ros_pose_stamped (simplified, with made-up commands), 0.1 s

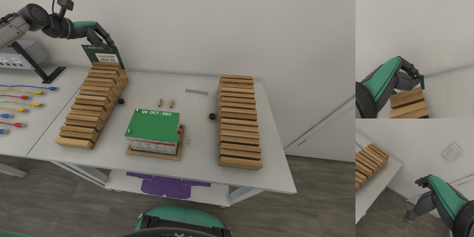R 404 -404 258, 1 1 -100, 100 0 1, 96, tips 15 -12 123, 21 106 124, 4 106 125, -13 107 122, -28 104 102. L 665 356 177, 18 -48 -86, -98 -8 -15, 0, tips 15 -40 124, 24 -53 125, 6 -54 125, -9 -40 60, -21 -40 54. Base. Head 8 45. Camera 143 11 464, 59 10 -80, 14 -99 -2
right_pose: {position: {x: 0.4040, y: -0.4039, z: 0.2579}, orientation: {x: -0.705, y: -0.709, z: -0.008, w: 0.001}}
right_gripper: {position: 0.0960}
right_thumb: {thumb_x: 0.0150, thumb_y: -0.0120, thumb_z: 0.1231}
right_index: {index_x: 0.0211, index_y: 0.1056, index_z: 0.1242}
right_middle: {middle_x: 0.0040, middle_y: 0.1063, middle_z: 0.1253}
right_ring: {ring_x: -0.0125, ring_y: 0.1067, ring_z: 0.1216}
right_little: {little_x: -0.0281, little_y: 0.1044, little_z: 0.1022}
left_pose: {position: {x: 0.6647, y: 0.3560, z: 0.1773}, orientation: {x: 0.698, y: -0.667, z: 0.236, w: 0.115}}
left_gripper: {position: 0.0000}
left_thumb: {thumb_x: 0.0151, thumb_y: -0.0401, thumb_z: 0.1241}
left_index: {index_x: 0.0243, index_y: -0.0530, index_z: 0.1254}
left_middle: {middle_x: 0.0058, middle_y: -0.0537, middle_z: 0.1246}
left_ring: {ring_x: -0.0095, ring_y: -0.0400, ring_z: 0.0598}
left_little: {little_x: -0.0210, little_y: -0.0396, little_z: 0.0541}
base: {forward: 0.0000, left: 0.0000, turn_left: 0.000}
head: {pan: 0.139, tilt: 0.785}

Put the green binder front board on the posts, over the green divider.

right_thumb: {thumb_x: 0.0149, thumb_y: -0.0120, thumb_z: 0.1231}
left_pose: {position: {x: 0.6649, y: 0.3560, z: 0.1779}, orientation: {x: 0.697, y: -0.667, z: 0.237, w: 0.115}}
left_thumb: {thumb_x: 0.0163, thumb_y: -0.0541, thumb_z: 0.1189}
left_index: {index_x: 0.0221, index_y: -0.0452, index_z: 0.1221}
left_middle: {middle_x: 0.0055, middle_y: -0.0481, middle_z: 0.1216}
left_ring: {ring_x: -0.0095, ring_y: -0.0410, ring_z: 0.0568}
left_little: {little_x: -0.0211, little_y: -0.0406, little_z: 0.0521}
base: {forward: 0.0002, left: 0.0002, turn_left: 0.000}
head: {pan: 0.140, tilt: 0.784}
